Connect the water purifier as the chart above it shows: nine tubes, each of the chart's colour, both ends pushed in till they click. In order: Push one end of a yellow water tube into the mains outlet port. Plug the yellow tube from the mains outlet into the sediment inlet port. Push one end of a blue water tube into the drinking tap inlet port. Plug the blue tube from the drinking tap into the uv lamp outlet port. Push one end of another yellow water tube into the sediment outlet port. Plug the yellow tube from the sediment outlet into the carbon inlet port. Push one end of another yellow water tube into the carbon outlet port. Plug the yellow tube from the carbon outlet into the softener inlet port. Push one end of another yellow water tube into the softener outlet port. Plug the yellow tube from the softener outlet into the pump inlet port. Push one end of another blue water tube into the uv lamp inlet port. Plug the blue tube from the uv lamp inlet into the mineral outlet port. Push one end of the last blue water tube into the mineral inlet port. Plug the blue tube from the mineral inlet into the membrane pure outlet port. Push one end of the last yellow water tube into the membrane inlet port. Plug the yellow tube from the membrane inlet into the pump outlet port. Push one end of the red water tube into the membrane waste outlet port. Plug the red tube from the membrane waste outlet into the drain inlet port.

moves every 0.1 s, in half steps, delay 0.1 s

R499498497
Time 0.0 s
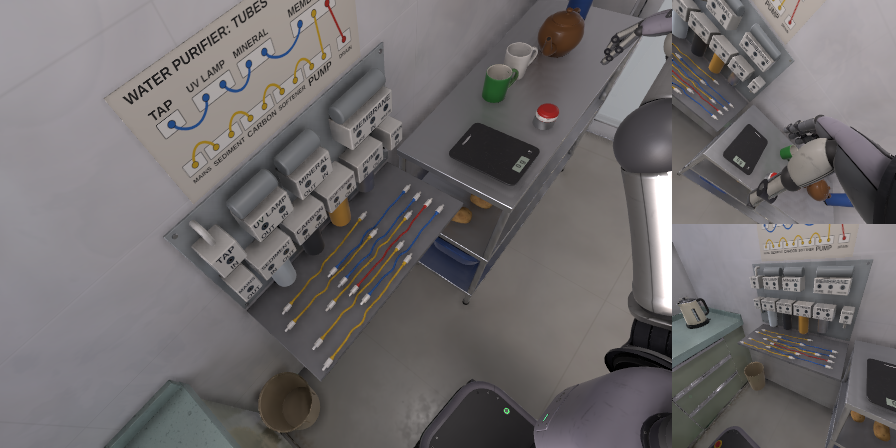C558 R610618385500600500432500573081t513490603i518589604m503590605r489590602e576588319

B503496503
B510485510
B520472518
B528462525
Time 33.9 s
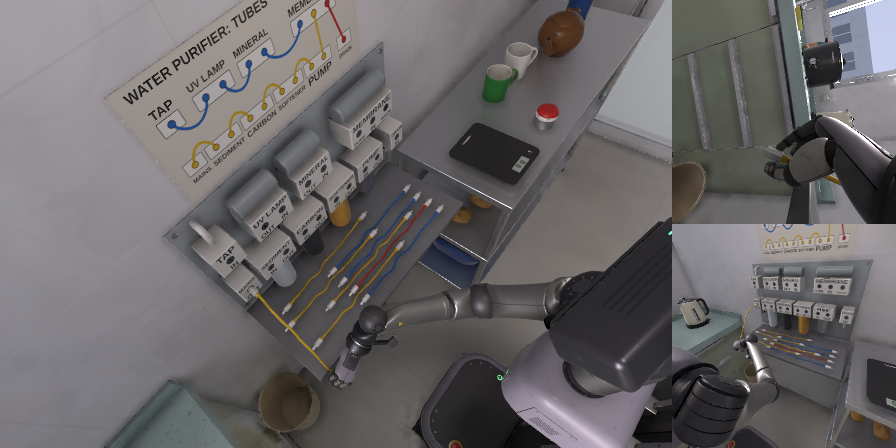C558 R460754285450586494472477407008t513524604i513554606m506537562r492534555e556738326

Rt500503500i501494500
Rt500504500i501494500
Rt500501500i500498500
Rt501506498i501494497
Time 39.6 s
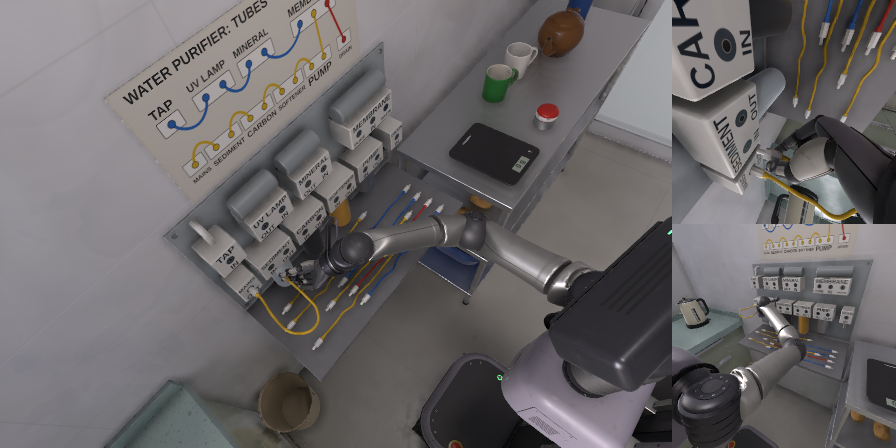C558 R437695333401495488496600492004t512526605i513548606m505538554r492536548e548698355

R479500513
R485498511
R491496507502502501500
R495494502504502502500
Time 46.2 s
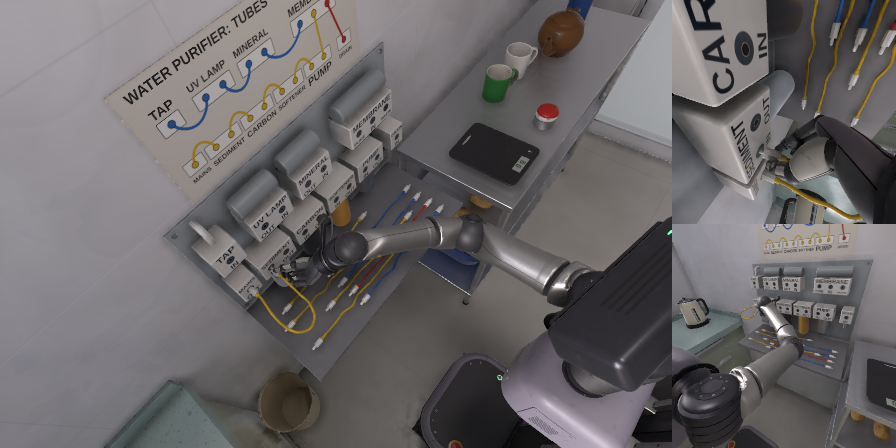C558 R434695335401494491494600493004t513527605i513551606m505537562r492534556e547697353

Rt501513495i502484494m500500497
Rt501515495i502483494r500500497
Ri503484494m500500497
Rr500500498
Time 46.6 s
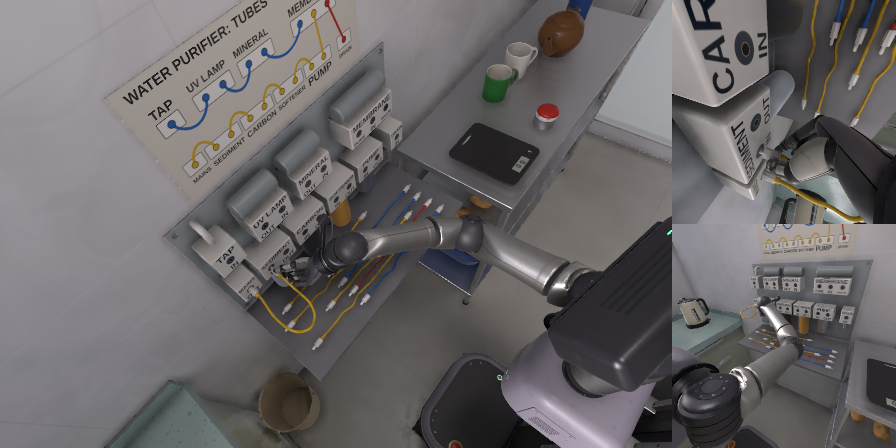C558 R434695335401494491494600493003t513528604i513549606m505537559r492534553e547697353

Rm500500497r500500498
Rr500500498
Rt501512496i501486495m500500497r500500498
Rr500500498
R501496498i502486495m500500498r500500498
R500494500m500500498r500501498
hold
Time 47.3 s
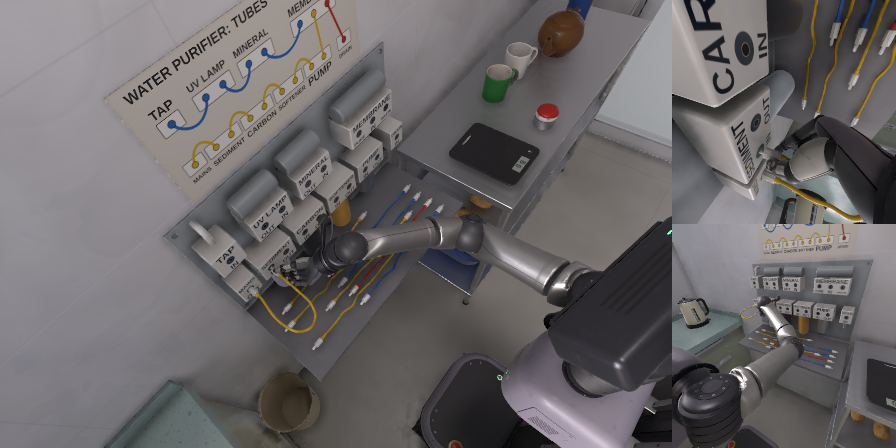C558 R434695335401494491494600493003t513528604i513549606m505537555r492534549e547697353

hold
R500496500t501513496m500501499r500501499
Rt502514496i503484494
R500496500
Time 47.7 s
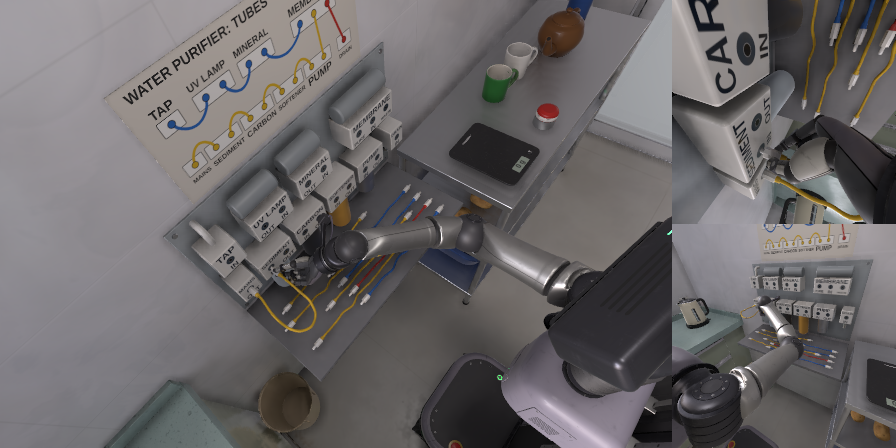C558 R434695335401494491494600493003t513528604i513550606m505538553r492536548e547697353

Rt501514495
Rt501518493i502480491
R496496505t503528487i504470484m500499501
R492494508t504533482i505465478
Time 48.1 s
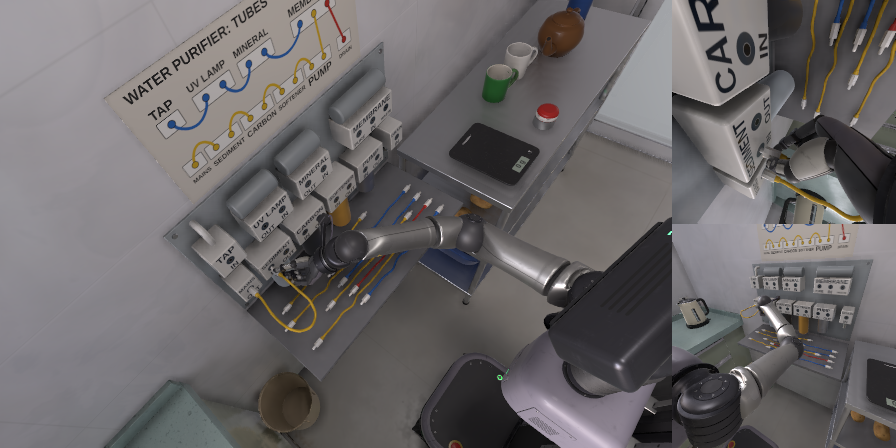C558 R434695335401494491495600493003t513529604i515550606m505538553r492536547e547697353

R488492512t504533482
R486492514500500500500i507465478m500501499
R482492516
R482492518
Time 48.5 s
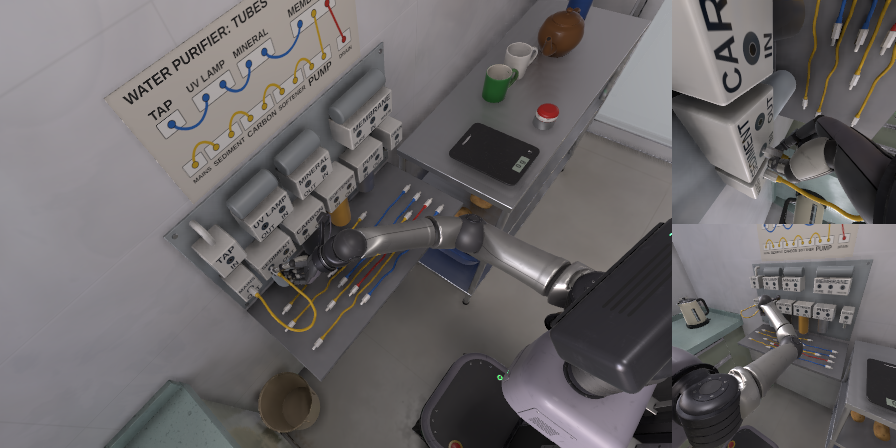C558 R433694336401494491495600493001t512530604i513550606m506538553r492536547e546696353

R481492520
R483492519
hold
R489492511
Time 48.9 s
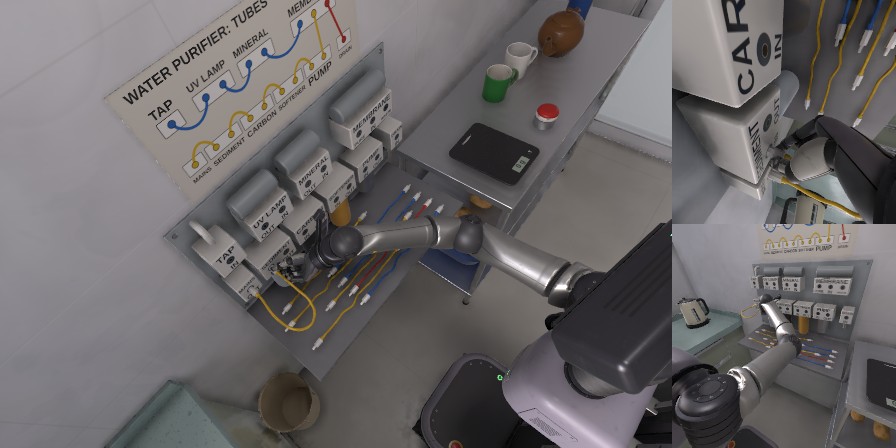C558 R432694337401495490495600493000t510533603i513552606m506538552r492536547e545695352

R496496505
R503500499
R506502496
R507502494
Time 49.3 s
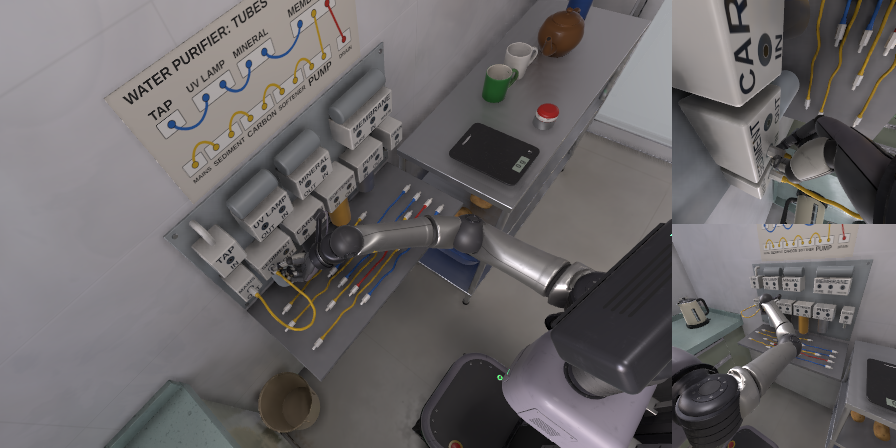C558 R432694337401494491495600493000t511533603i513553606m506538552r492536547e546695353

hold
hold
Rt505527485i507464480r500500499
Rt505530483i508462477
hold
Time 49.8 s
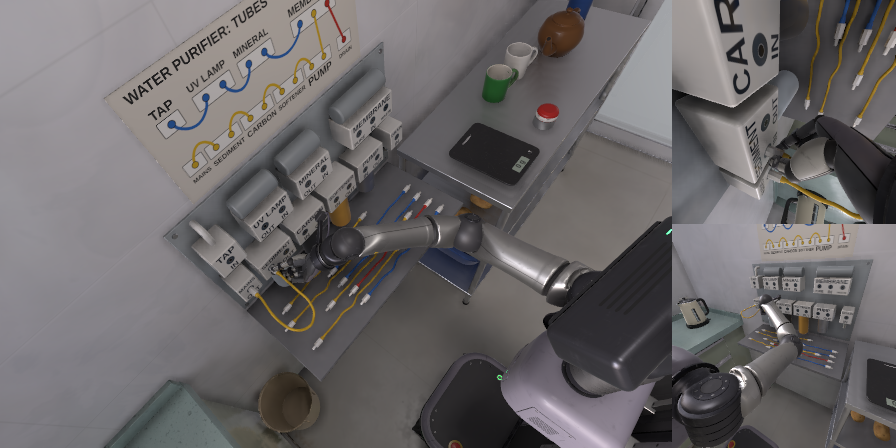C558 R432694337401494491495600493001t512532603i513552606m506538552r492536547e546696353

hold
Rt506531483
Rt505528485i507465480m500499501r500500501
R501498498t503514494i504479491m500500502r500499504
Rt501497500i500498498m500497506r500498507
R502498496t501491501i500505499m500499508r500499506
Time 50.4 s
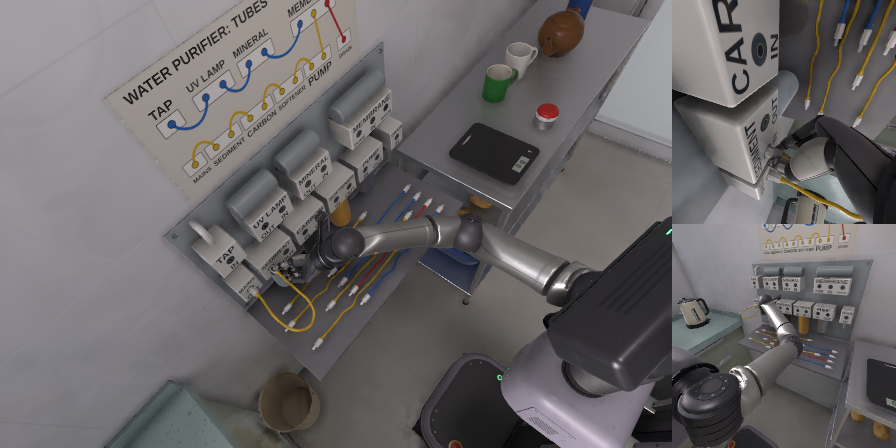C558 R432694337401494491495600493001t512531603i513551606m506538554r492535549e546696353

R520498498t501490501i500506499r500499506
R550498504m500501504r500500505
R586500506501500498500t500497501r500500504
R613500500504498500500i500500501r500500501e584530553
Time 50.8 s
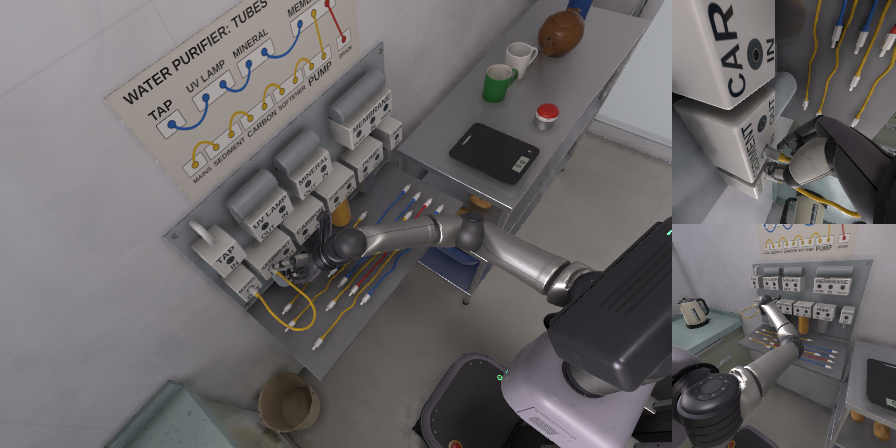C558 R436694337401494491495600493013t513521604i513557605m506537561r492534556e551697357

R629504487509494499500t500501500i500499500r500500499
R635510468517488501500i500499500
R633516452523484501500
R625522435532478501500
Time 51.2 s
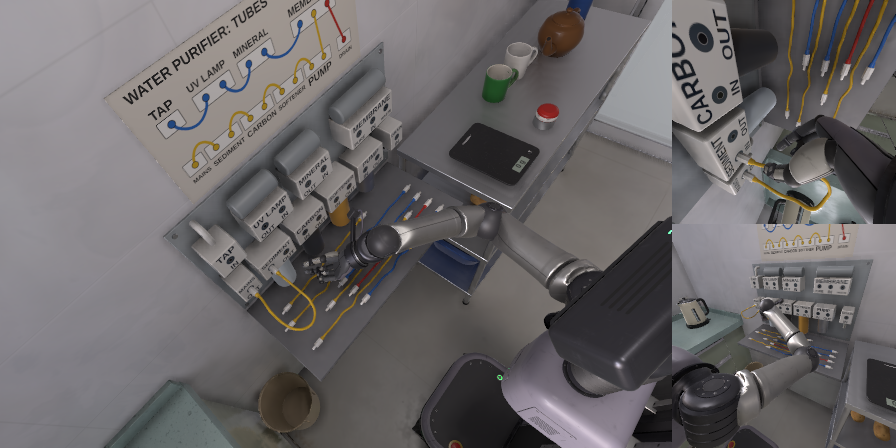C558 R457695335401494487494600499012t513522605i513557605m506537562r492534556e566701365

R614526430536476502500e575510523
R600528431540472502500e563508515
R585528442542472503500
R568526457544470503500
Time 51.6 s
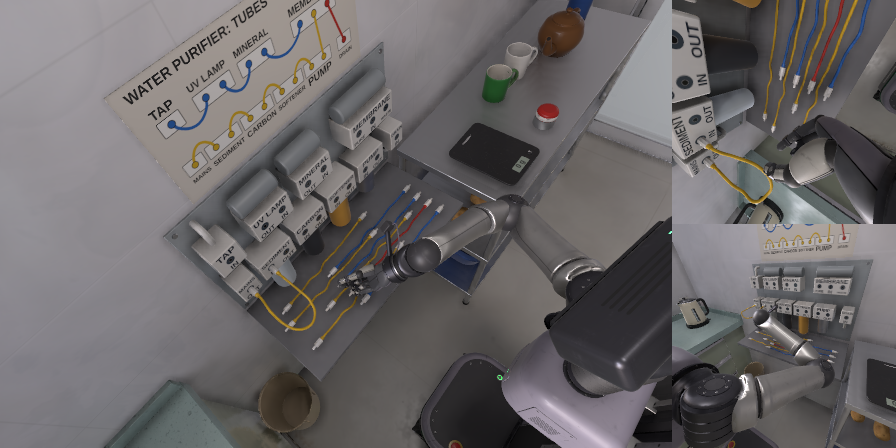C558 R475699325404497474492598518012t513522604i513557605m506537562r492534556e578703368

R552526474544472503500
R537526489543472501500
R527524503543472501500
R519522512542472503500
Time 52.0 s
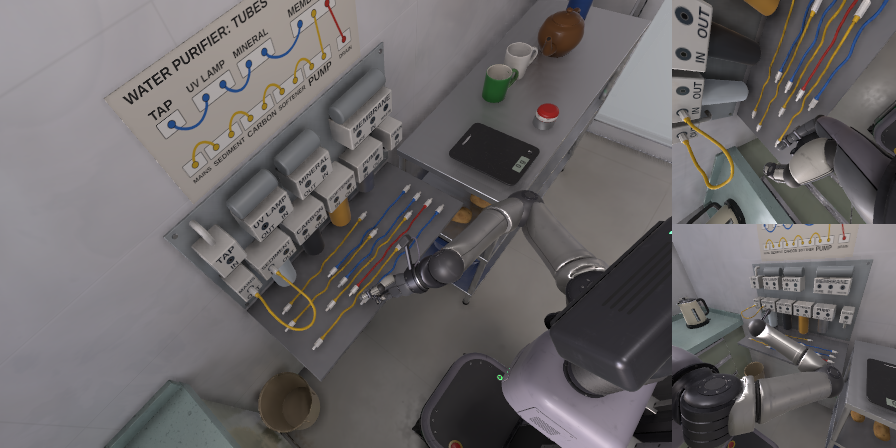C558 R484704321409504459486591540012t513522604i513557605m506537562r492534556e585701370

R515522515542472503500
R513522516542472503500
R513522516542472503500
R511522515544472503500
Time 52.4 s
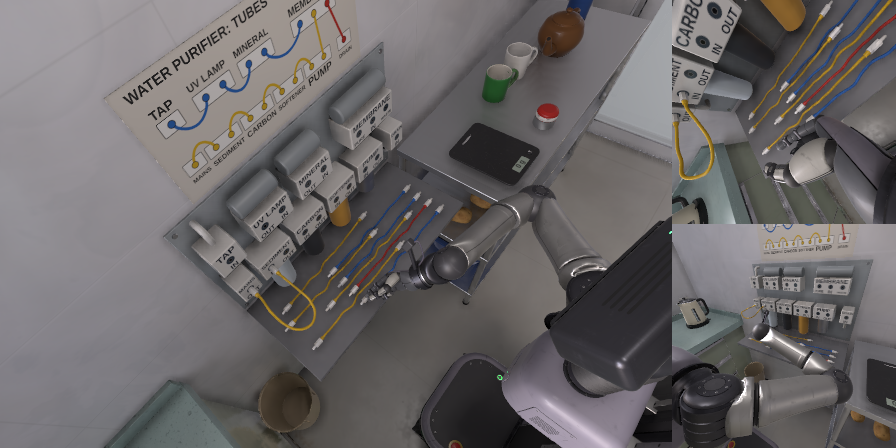C558 R487708323416514447477579557012t513522604i513557605m506537562r492534556e590698371

R513522516544472503500
R514522514542472503500e526496500
R514520514542472503500e526496500
R514522514542472503500e524494499
